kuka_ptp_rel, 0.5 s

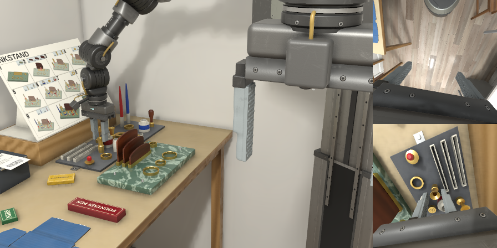R joints 67 68 -122 68 -37 9 -108, 362 -659 865, 0 0 -100, 42 -91 0, 32. L joints 121 40 -127 85 -76 25 161, 569 395 1233, 0 0 -100, -50 87 0, 110. Torso joints 922. Base. Camera 858 634 1398, -51 -79 -34, -83 55 -1

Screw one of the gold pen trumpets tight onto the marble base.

R: PTP_REL {A1 0.22, A2 -0.47, A3 -1.09, A4 -0.49, A5 0.69, A6 0.60, A7 0.39}
R: GRIP(16.8)
L: PTP_REL {A1 -0.07, A2 -0.15, A3 -0.01, A4 -0.19, A5 0.00, A6 0.06, A7 -0.04}
